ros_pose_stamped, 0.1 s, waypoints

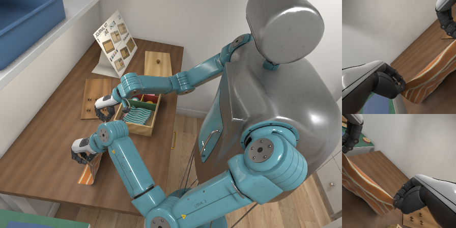R 532 -88 161, 0 0 -100, 100 2 0, 0, tips 15 43 122, 20 55 124, 4 52 123. L 529 116 162, 0 0 -100, -100 -2 0, 0, tips 17 -45 122, 24 -54 125, 4 -52 123. Base. Camera 275 517 853, -1 -72 -70, -98 -12 14
right_pose: {position: {x: 0.5324, y: -0.0884, z: 0.1613}, orientation: {x: 0.700, y: 0.714, z: -0.002, w: 0.001}}
right_gripper: {position: 0.0000}
right_thumb: {thumb_x: 0.0147, thumb_y: 0.0432, thumb_z: 0.1220}
right_index: {index_x: 0.0197, index_y: 0.0549, index_z: 0.1244}
right_middle: {middle_x: 0.0043, middle_y: 0.0522, middle_z: 0.1228}
left_pose: {position: {x: 0.5293, y: 0.1157, z: 0.1616}, orientation: {x: -0.715, y: 0.699, z: -0.002, w: 0.000}}
left_gripper: {position: 0.0000}
left_thumb: {thumb_x: 0.0169, thumb_y: -0.0447, thumb_z: 0.1222}
left_index: {index_x: 0.0239, index_y: -0.0544, index_z: 0.1248}
left_middle: {middle_x: 0.0037, middle_y: -0.0516, middle_z: 0.1228}
base: {forward: 0.0000, left: 0.0000, turn_left: 0.000}

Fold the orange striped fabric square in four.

right_pose: {position: {x: 0.4963, y: -0.0890, z: 0.1284}, orientation: {x: 0.698, y: 0.716, z: -0.002, w: 0.000}}
right_gripper: {position: 0.0008}
right_thumb: {thumb_x: 0.0180, thumb_y: 0.0613, thumb_z: 0.1138}
right_index: {index_x: 0.0198, index_y: 0.0423, index_z: 0.1188}
right_middle: {middle_x: 0.0047, middle_y: 0.0495, middle_z: 0.1217}
left_pose: {position: {x: 0.4924, y: 0.1149, z: 0.1285}, orientation: {x: -0.717, y: 0.697, z: 0.003, w: -0.004}}
left_thumb: {thumb_x: 0.0181, thumb_y: -0.0630, thumb_z: 0.1133}
left_index: {index_x: 0.0200, index_y: -0.0403, index_z: 0.1183}
left_middle: {middle_x: 0.0043, middle_y: -0.0483, middle_z: 0.1213}
base: {forward: 0.0000, left: -0.0002, turn_left: 0.000}
